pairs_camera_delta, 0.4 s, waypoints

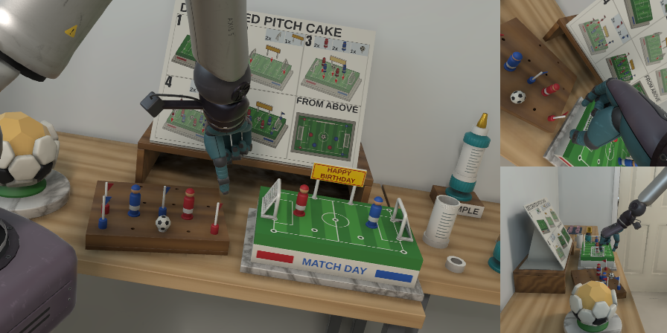R -45 18 939, 9 90 44, -9 -43 90, 29, tips 15 16 125, 15 77 125, 6 43 74, -10 41 66, -22 39 60. Camera 540, 15 -90 -40

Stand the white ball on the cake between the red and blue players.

position x=-92 y=+19 z=-1 rotation rx=-0.1 ry=-2.0 rz=-2.6 grip=-1 thumb thumb_x=+0 thumb_y=-1 thumb_z=+0 index index_x=+0 index_y=+0 index_z=+0 middle middle_x=+0 middle_y=+0 middle_z=+0 ring ring_x=+0 ring_y=+0 ring_z=+0 little little_x=+1 little_y=+0 little_z=-1
